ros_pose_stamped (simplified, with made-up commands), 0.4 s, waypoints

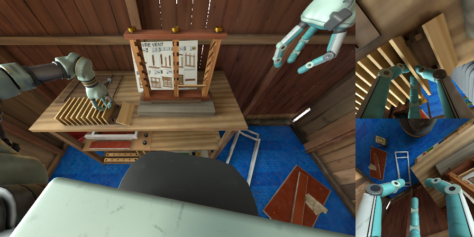R 486 -258 385, 0 -1 -100, 82 58 -1, 49, tips 0 -33 147, 28 16 147, -28 16 147. L 483 475 75, 0 0 -100, 20 -98 0, 13, tips 0 9 147, 13 -10 147, -14 -10 147. Base. Camera 99 13 561, 60 10 -80, 16 -99 0
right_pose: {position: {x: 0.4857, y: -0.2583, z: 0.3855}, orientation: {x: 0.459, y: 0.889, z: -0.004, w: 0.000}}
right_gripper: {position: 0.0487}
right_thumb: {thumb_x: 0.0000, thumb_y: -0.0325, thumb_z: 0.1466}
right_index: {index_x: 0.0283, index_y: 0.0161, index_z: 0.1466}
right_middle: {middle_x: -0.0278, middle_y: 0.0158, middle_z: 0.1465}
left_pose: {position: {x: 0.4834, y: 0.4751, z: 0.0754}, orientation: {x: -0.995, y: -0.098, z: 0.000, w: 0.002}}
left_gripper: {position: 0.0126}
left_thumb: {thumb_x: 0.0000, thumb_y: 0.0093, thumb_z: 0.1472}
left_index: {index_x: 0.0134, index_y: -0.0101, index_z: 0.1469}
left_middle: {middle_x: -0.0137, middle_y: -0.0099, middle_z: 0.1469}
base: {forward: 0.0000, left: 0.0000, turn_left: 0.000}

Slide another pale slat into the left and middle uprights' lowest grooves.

right_pose: {position: {x: 0.4856, y: -0.2584, z: 0.3855}, orientation: {x: 0.459, y: 0.889, z: -0.003, w: 0.000}}
right_gripper: {position: 0.0486}
right_thumb: {thumb_x: 0.0000, thumb_y: -0.0331, thumb_z: 0.1467}
right_index: {index_x: 0.0286, index_y: 0.0154, index_z: 0.1465}
right_middle: {middle_x: -0.0283, middle_y: 0.0153, middle_z: 0.1465}
left_pose: {position: {x: 0.4836, y: 0.4748, z: 0.0821}, orientation: {x: -0.995, y: -0.098, z: 0.000, w: 0.002}}
left_gripper: {position: 0.0000}
left_thumb: {thumb_x: 0.0000, thumb_y: -0.0033, thumb_z: 0.1406}
left_index: {index_x: 0.0115, index_y: -0.0010, index_z: 0.1450}
left_middle: {middle_x: -0.0112, middle_y: -0.0014, middle_z: 0.1450}
base: {forward: -0.0002, left: 0.0000, turn_left: 0.000}
